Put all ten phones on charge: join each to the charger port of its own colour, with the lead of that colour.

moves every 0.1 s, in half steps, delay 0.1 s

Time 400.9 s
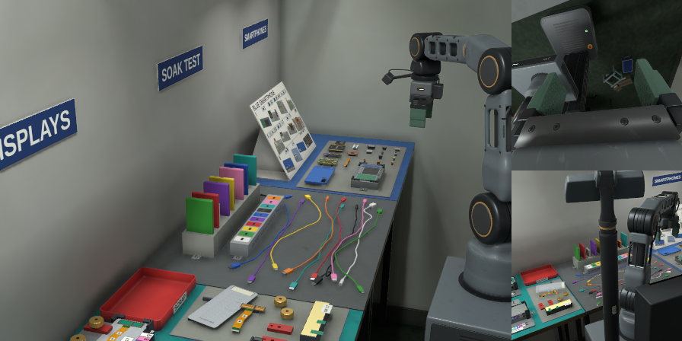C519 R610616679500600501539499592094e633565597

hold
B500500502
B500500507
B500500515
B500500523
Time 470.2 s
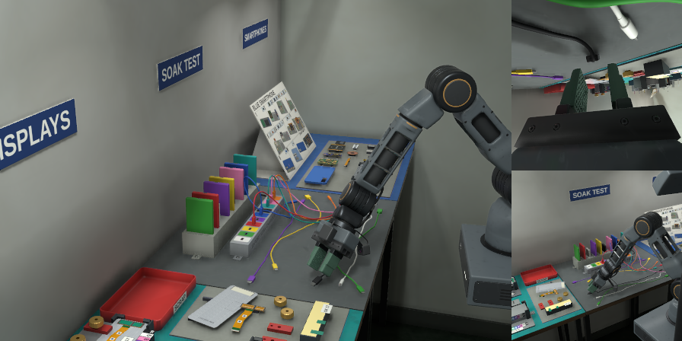C519 R539690608451576459564500423024e613583632

R496516499
R498514499
R498508499
hold
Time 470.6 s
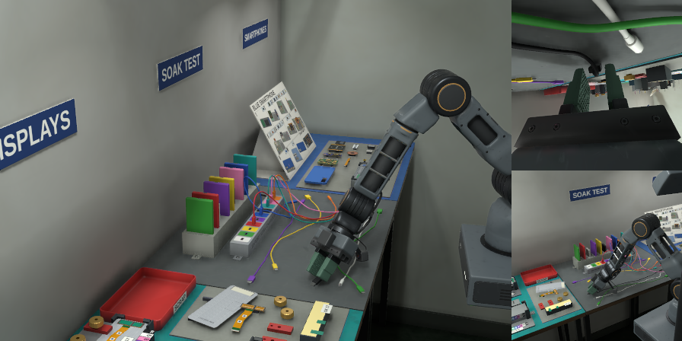C519 R538693608450576458564500423024e611585632

hold
R500500500500500500476
hold
hold
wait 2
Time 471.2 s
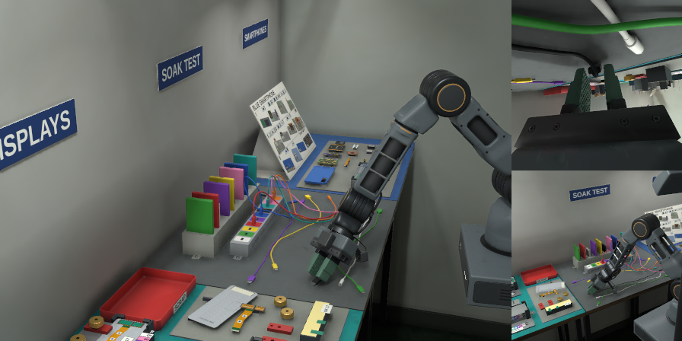C519 R538693608450576458564500423014e611585632

hold
hold
hold
R503484503505492505500
R505468511513482509500
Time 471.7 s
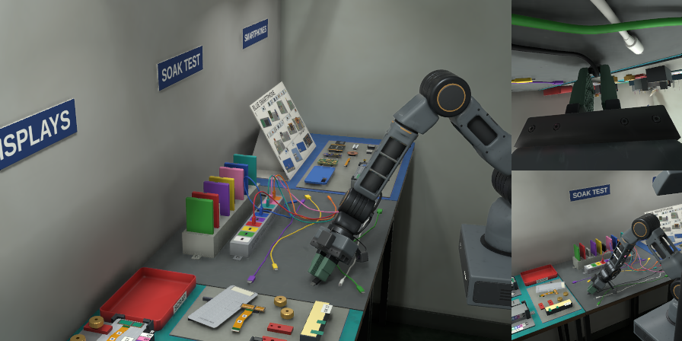C519 R538692608450576458566502425013e612584632

R506454523523470515500
R507450533530460519500
R506450544535454522500
R504454553537452523500
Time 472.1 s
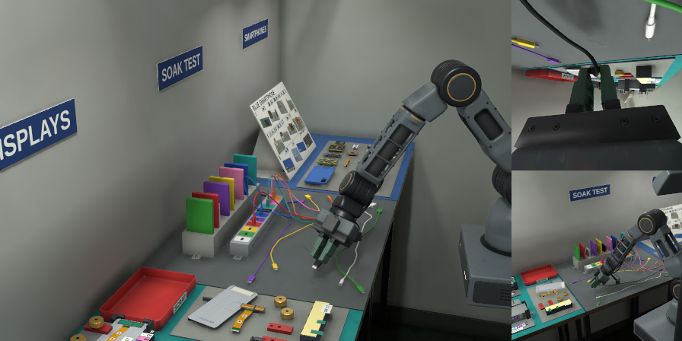C519 R539681615451577460582526449013e619578636

R500460562541452522500
R497464567541454520500
R496468569542454518500
R495472574544454517500
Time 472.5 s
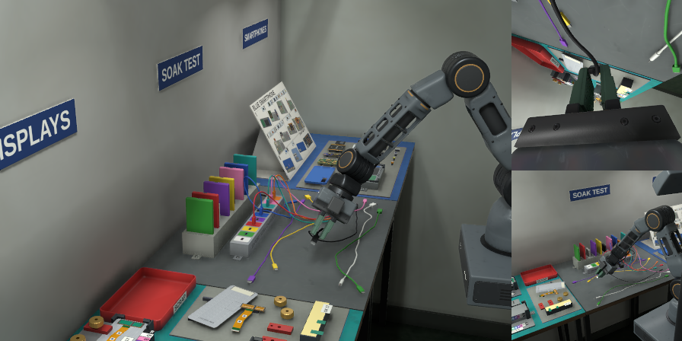C519 R539673629452581466587549493013e625575640

R490476577546454517500
R489480582545456515500
R485484585547458512500
R482488588548458510500
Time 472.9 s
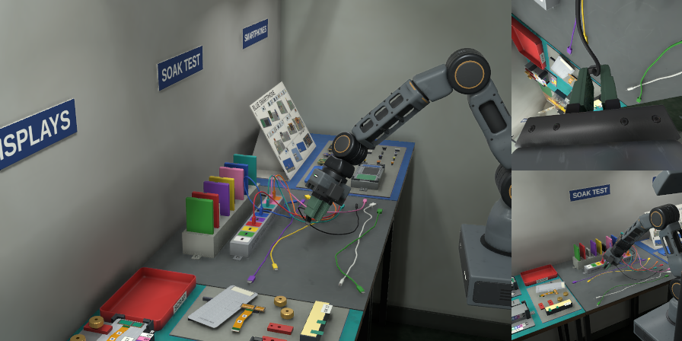C519 R536668647452585478575553539013e626574644

R477494591548458508500
R471498595549458506500
R466504598551460503500
R462510599550462501500
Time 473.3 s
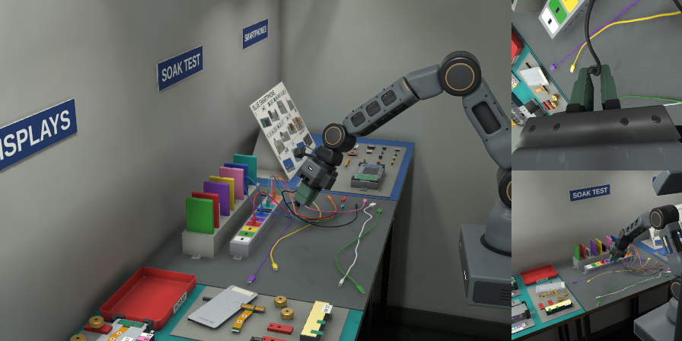C519 R529668668452588495554534577013e622578649

R455522601549464499500
R448532599547468498500
R443542588536476496500
R441546574522486498500
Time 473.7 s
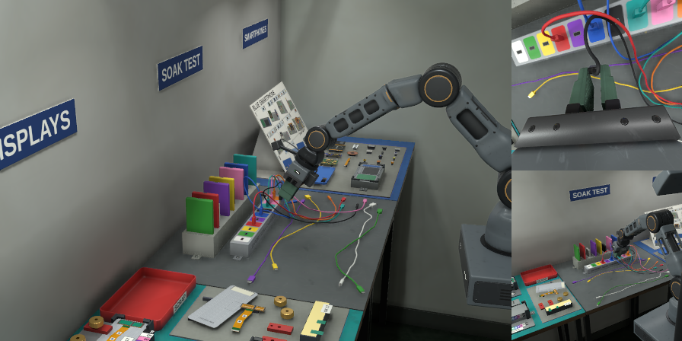C519 R518674688453587512532505595013e611589656

R452542554511494501500
R469532531
R484516510
R494506502500500500500
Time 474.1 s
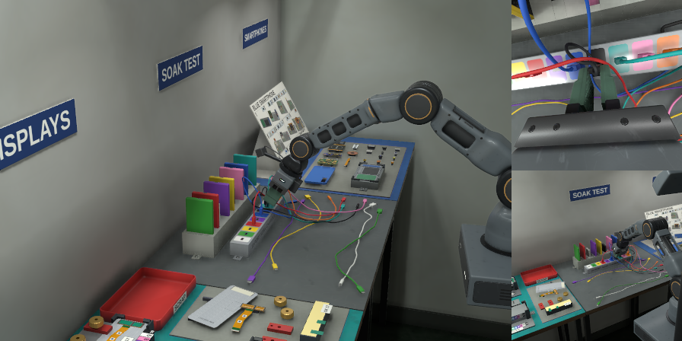C519 R510681696452586515529500596013e604598661

hold
hold
hold
hold
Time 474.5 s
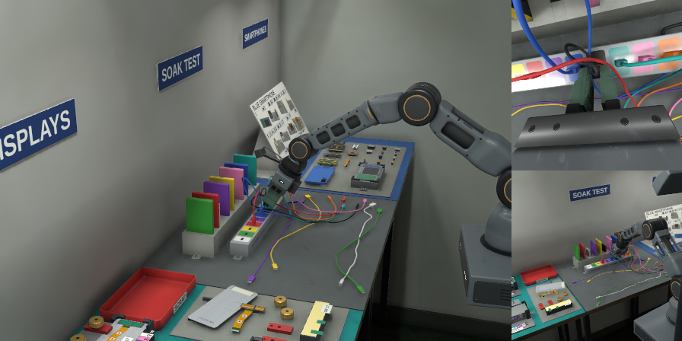C519 R510681696452587515529500596013e604599661

hold
hold
hold
hold
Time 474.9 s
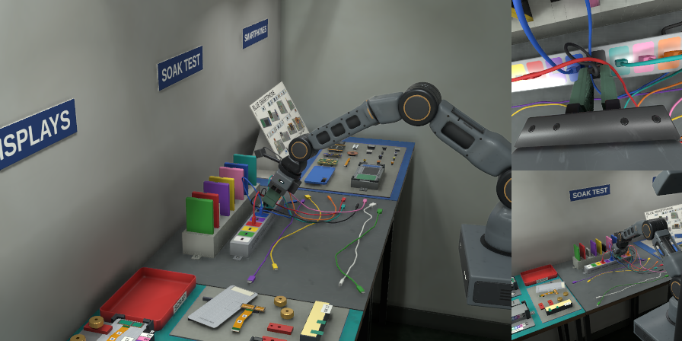C519 R510681696452587515529500596013e604599661

hold
hold
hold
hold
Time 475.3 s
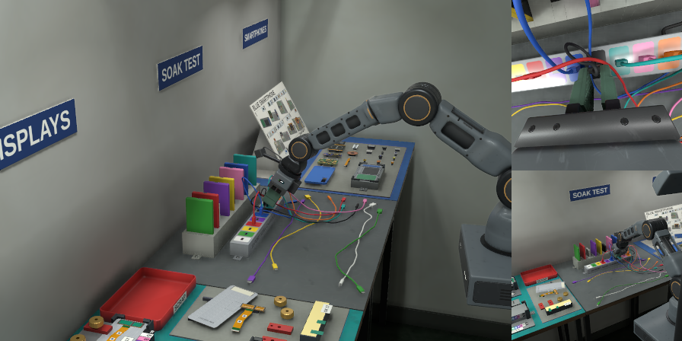C519 R510681696452587515529500596013e604599661

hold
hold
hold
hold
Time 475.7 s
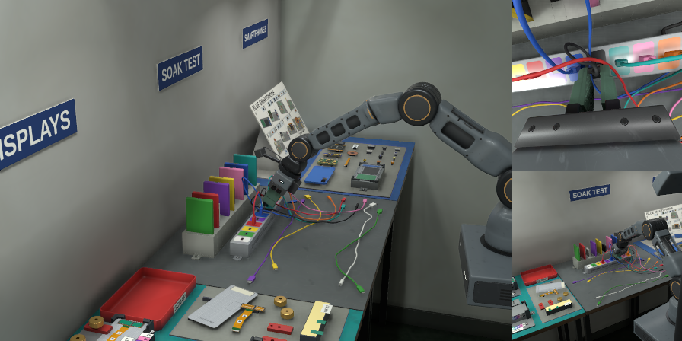C519 R510681696452587515529500596013e604599661

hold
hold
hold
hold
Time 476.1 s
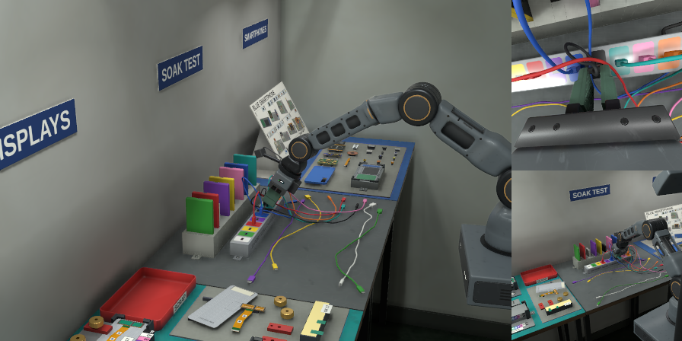C519 R510681696452587515529500596013e604599661

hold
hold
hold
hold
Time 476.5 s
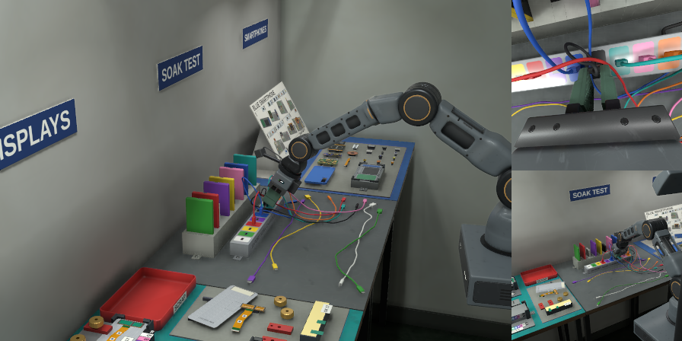C519 R510681696452587515529500596013e604599661

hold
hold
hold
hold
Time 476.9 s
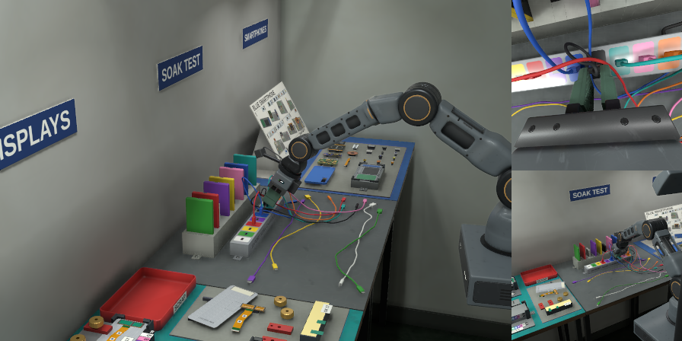C519 R510681696452587515529500596013e604599661

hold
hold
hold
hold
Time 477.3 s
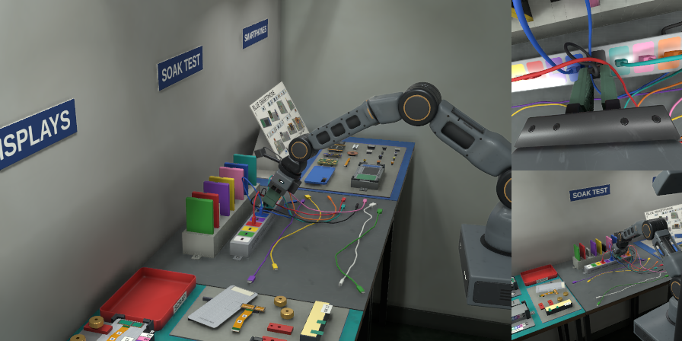C519 R510681696452587515529500596013e604599661

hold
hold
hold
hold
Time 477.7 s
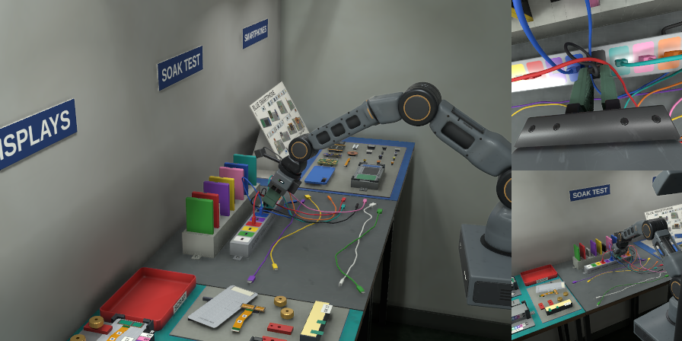C519 R510681696452587515529500596013e604599661

R497500497
R495500491
R495502489
R497504490
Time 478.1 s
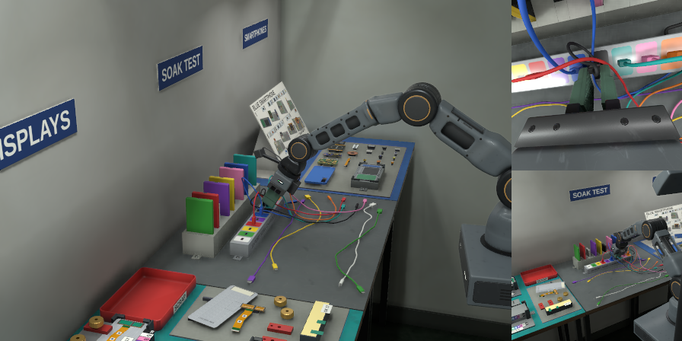C519 R510681695452587515529500596013e604599660

R498504494
hold
hold
hold
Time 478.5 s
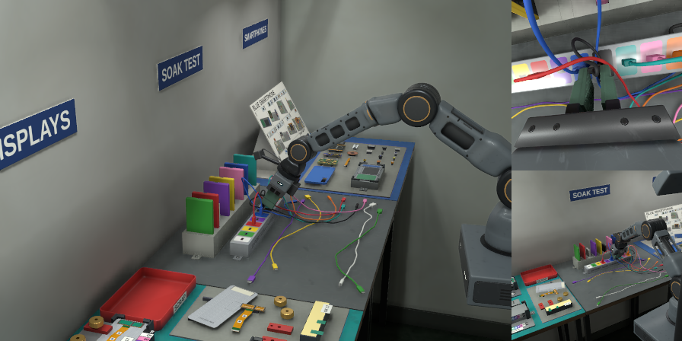C519 R509682694452587515529500596013e604599660

R512500499
R525500500
R527502501
R518504504
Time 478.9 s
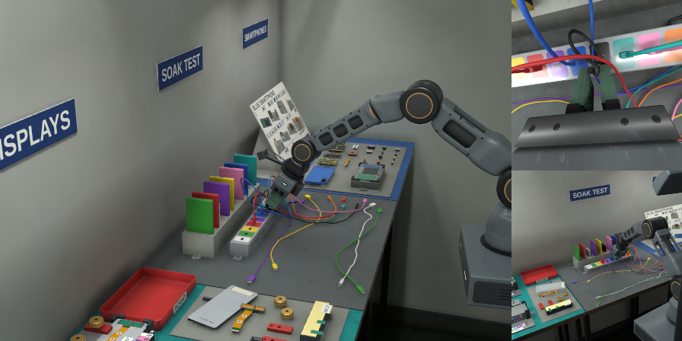C519 R513682694452586515529500596013e606596660

R509508504
R502506506
R492504510
R486502516
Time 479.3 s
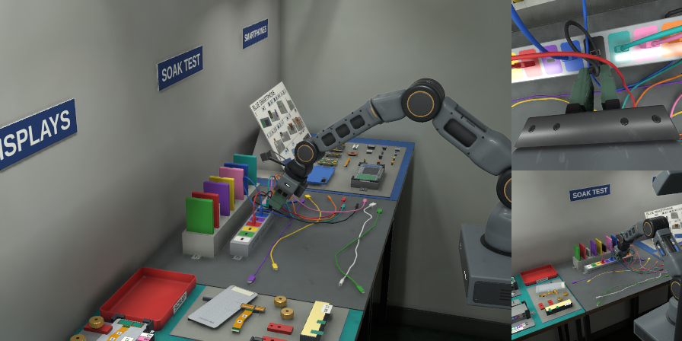C519 R514683695452587515529500596013e606597660

R484500517
R485498514
R489500507
R494500500
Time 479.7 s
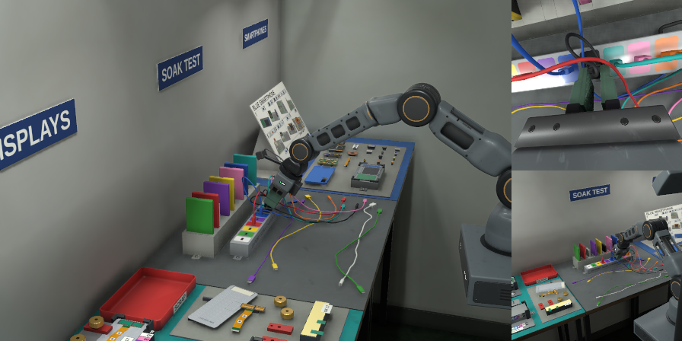C519 R511683698452587515529500596013e604600662

R496496493
R499494488
R500496492
hold
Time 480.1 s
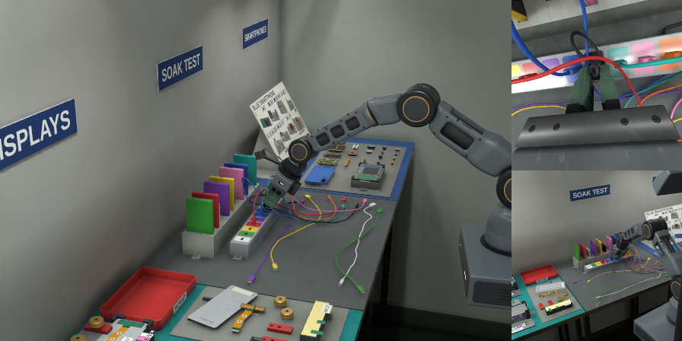C519 R510682696452587515529500596013e604599661

hold
R500502500
R499502498
R499506498
R500510500
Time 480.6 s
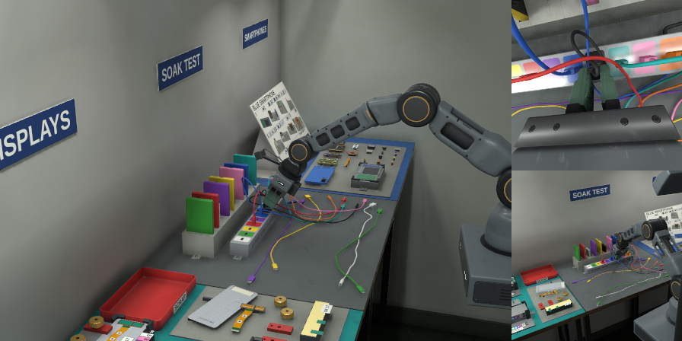C519 R510683696452587515529500596013e604599661

R500514500499500498500
R500516500
R500520500499500496500
R500524500
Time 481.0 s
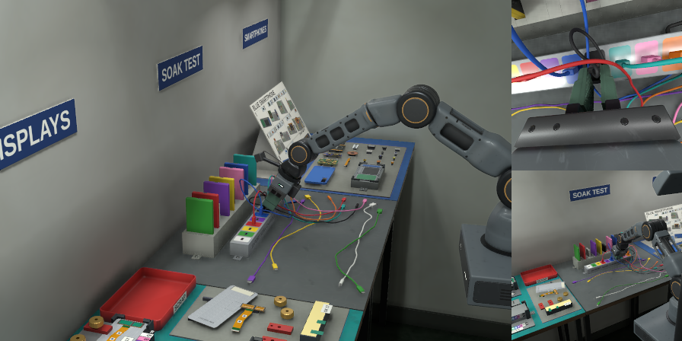C519 R510684696452587515529500596013e603601661

R500524500
hold
hold
hold
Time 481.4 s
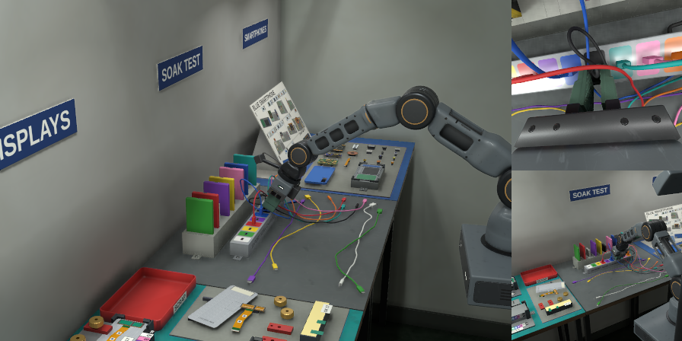C519 R510685696453587515529500596013e603601661

R502510499499502498500
R500502500500502500510
R500500500501500502507
hold
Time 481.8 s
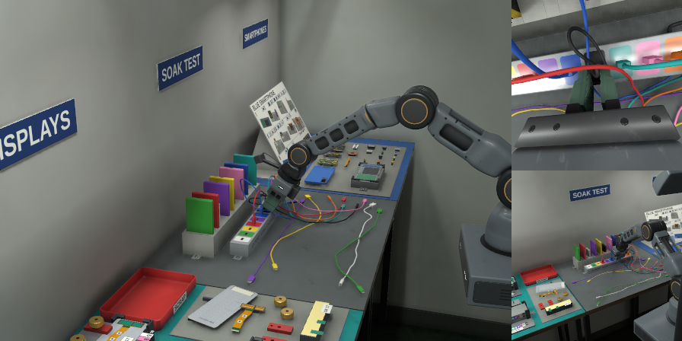C519 R510685696452587515529500596013e603601661

hold
hold
hold
R501498498498502501500
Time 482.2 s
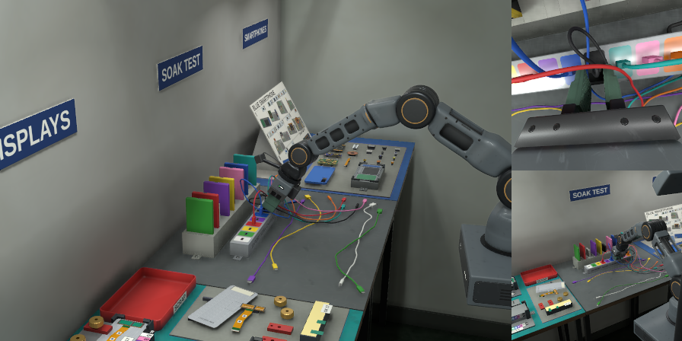C519 R510685696452586515529500596020e603600661

R511480493498502499500
R521458486495504497500
R531432469483512492500
R535418451471522485500
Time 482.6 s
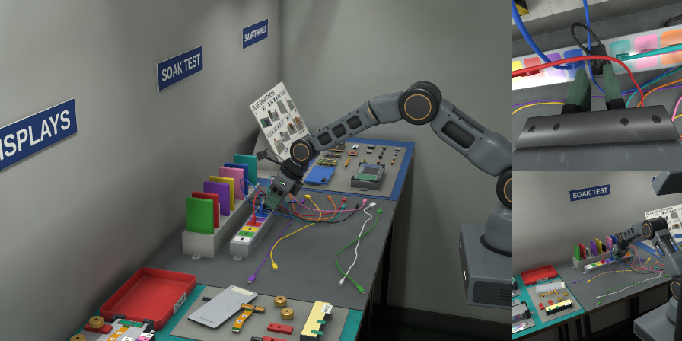C519 R513679694454588513532503595020e607594659

R529416432464528481500
R520424418459532480510
R505438412457534478500
R497450410455534477500
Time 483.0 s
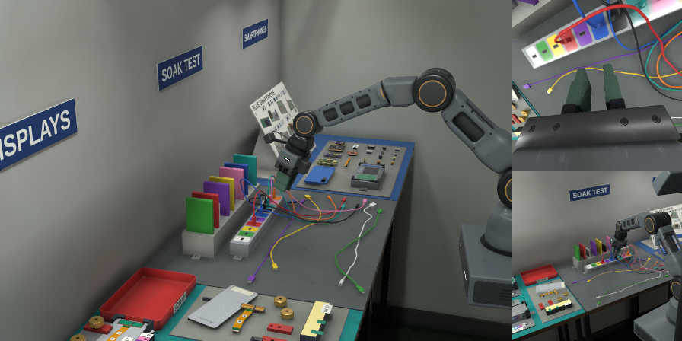C519 R519662679468595497554521582020e611588654

R489462406452534476500
R482472403454536475500
R476484403454536475500
R474492403453534477500
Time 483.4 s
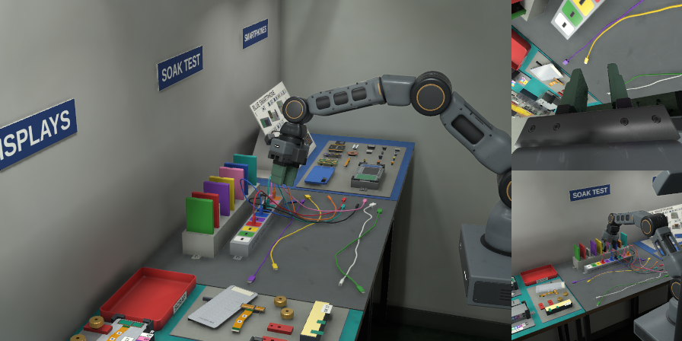C519 R516654659481594472577532554030e606592651

R471500406453534477500
R467510407455536477500
R464522410455536477500
R462532413453534477500
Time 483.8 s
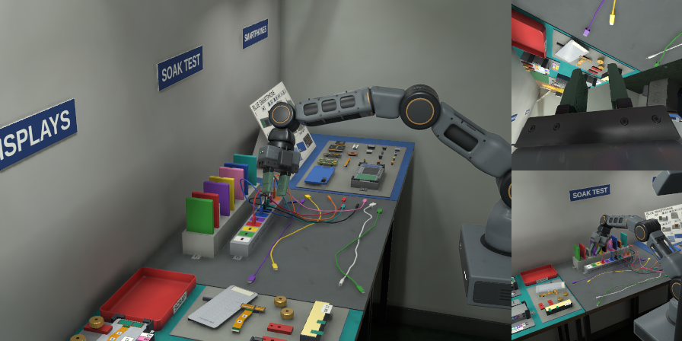C519 R510655638486583446593530520030e599601649

R461544417453534479500
R463556423455536479500
R465572433457534478500
R466586441459532480500
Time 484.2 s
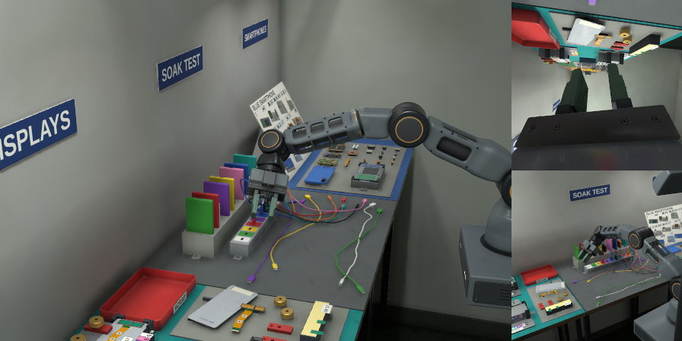C519 R503665621481563425598514487030e592613646

R472598456469524485500
R482596472481516493500
R492578486
R497554495
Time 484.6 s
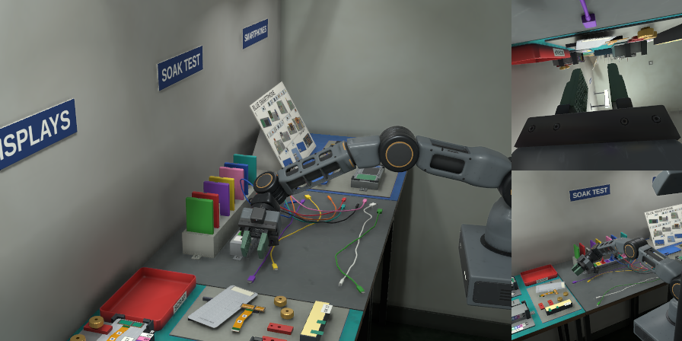C519 R498685612475550417596500471030e588627645

R499528498
hold
hold
hold
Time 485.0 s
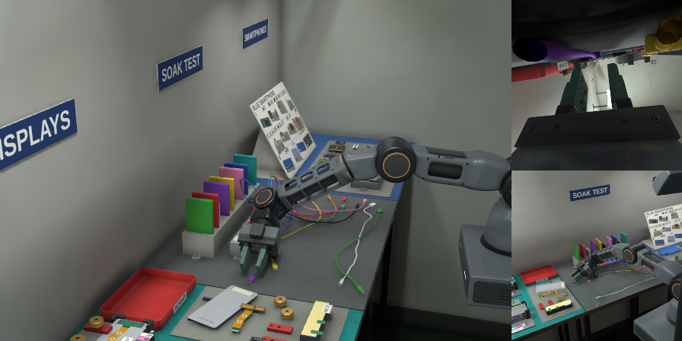C519 R498691611474550418596500470030e588630644

R501504502498502501492
R502508501
R502512501499502498500
R502514499
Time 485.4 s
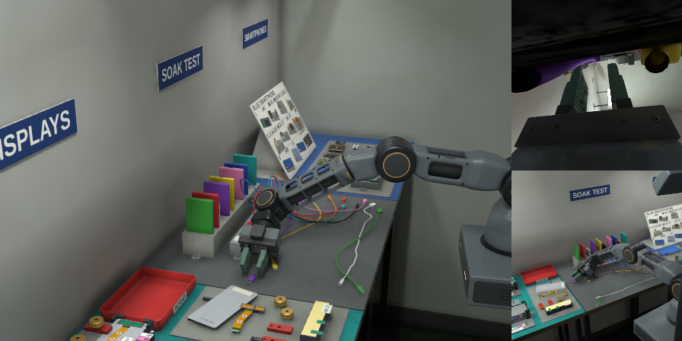C519 R498693612473550418595500469024e588630645

R500514500
R500510500
R500506500
hold
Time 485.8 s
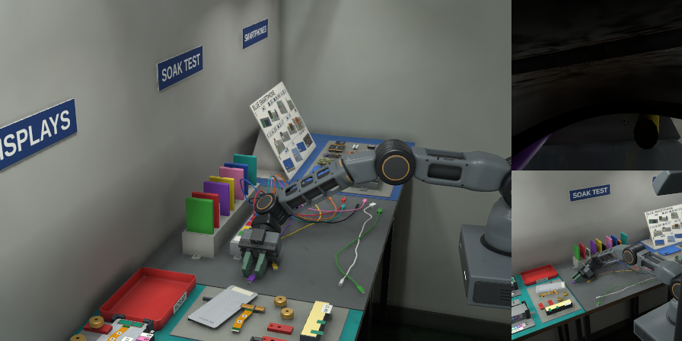C519 R498694612473550417595500469022e587632645

hold
R500502500500500500478
hold
hold
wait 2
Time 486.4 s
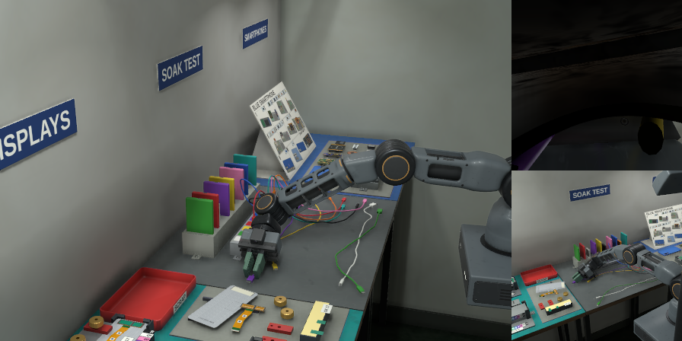C519 R498694612473550417595500469013e587632645

hold
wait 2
R502476499502498501500
R503450503507496502500
R506418513519486509500
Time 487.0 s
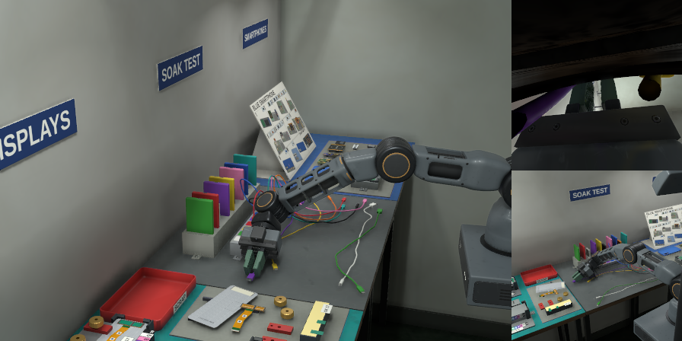C519 R498689612474551418596502470013e588627644

R510404522531476515500
R514402536538470519500
R517414549543466522500
R518430559547462523500
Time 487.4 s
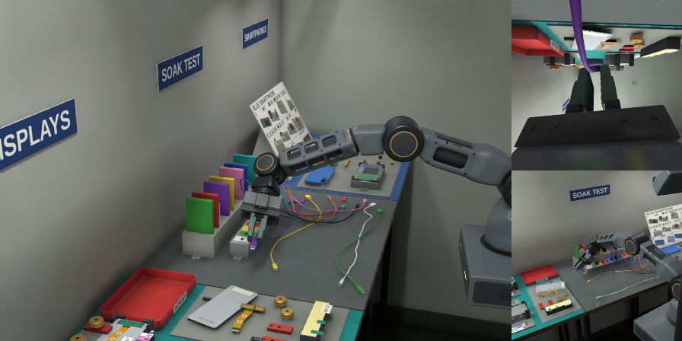C519 R501669620482569430598521494013e592614645

R518446566547462523500
R517462572547462523500
R516472576548462524500
R517484578548462524500
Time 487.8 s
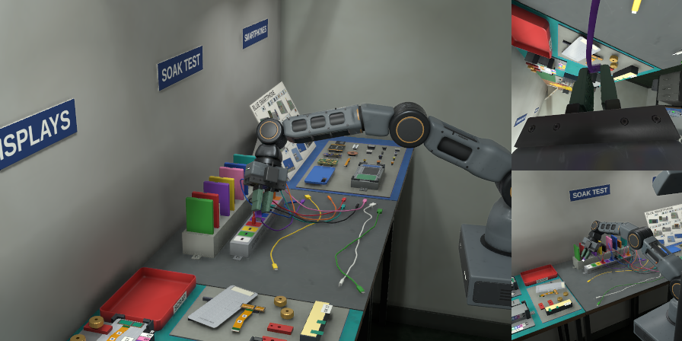C519 R504659635484587453589533532013e596606646

R515492581547464523500
R514502585547464523500
R513510586548464524500
R510518584550464524500
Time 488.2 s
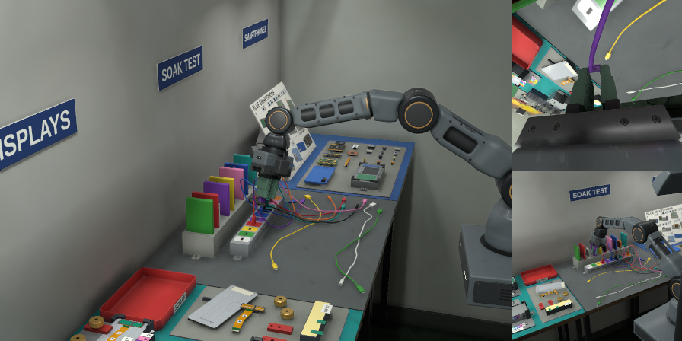C519 R507659654476595481569530566013e601597648

R508528585550462524500
R504540584547464523500
R499550581545466523500
R492562570541468520500
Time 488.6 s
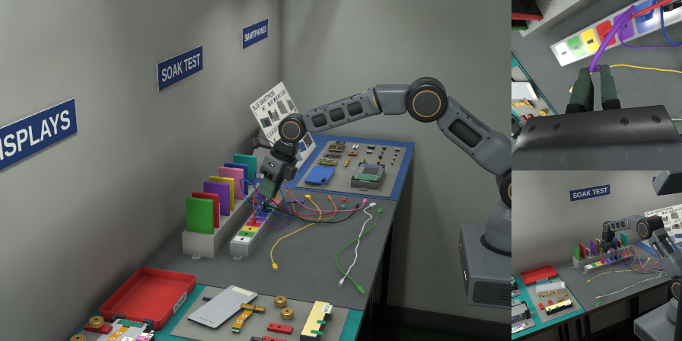C519 R508668674459591508539509592013e605593650

R488570557533474516500
R487564537519486509500
R490548517
R493526506
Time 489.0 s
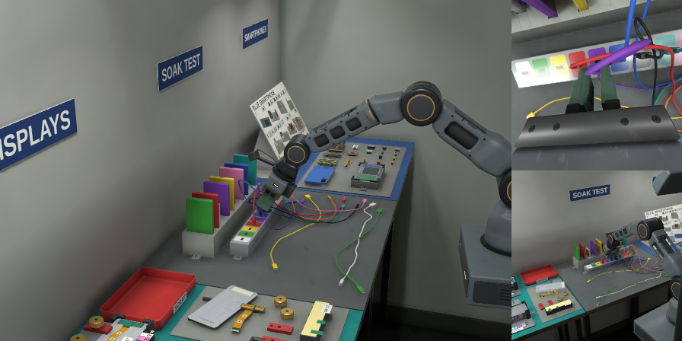C519 R505680680453587515530500596013e602598653

hold
hold
hold
R499508498
R499514498
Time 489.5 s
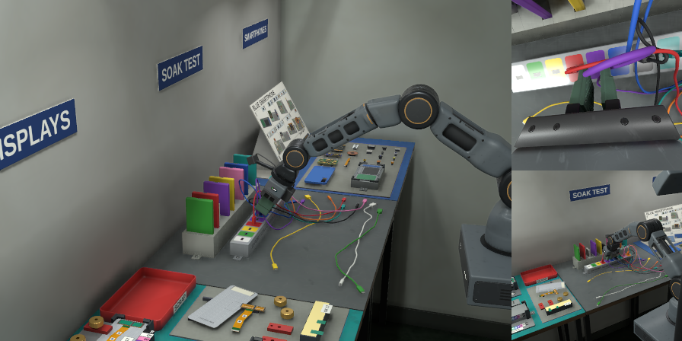C519 R505681680453587515530500595013e602599653

R500514500
R500512500
R500514500
R502518499499500498500
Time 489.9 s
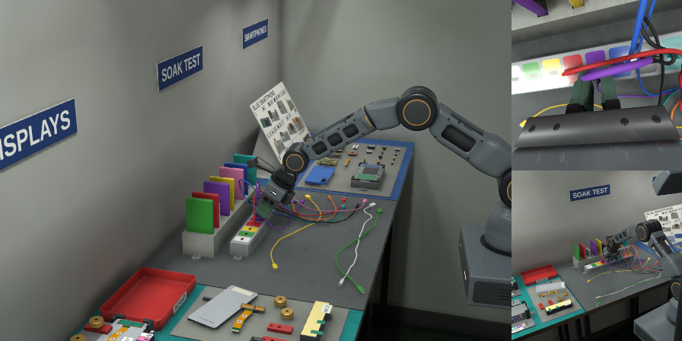C519 R505684680452587515530500595013e601600653

R502522499499500496500
R502526499498500494500
hold
R502518499
